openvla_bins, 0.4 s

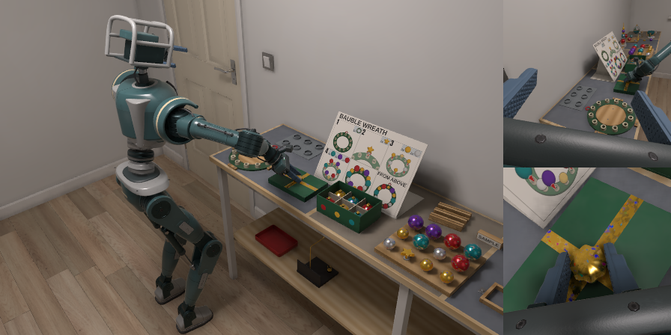R 197 40 1908, 74 59 33, -4 53 -85, 39. L -343 -521 2129, 92 22 -32, -37 75 -55, 110. Base. Camera 1915, -6 -85 -53

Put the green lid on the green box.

125 78 95 128 128 128 78 128 128 128 128 128 128 255 128 128 128
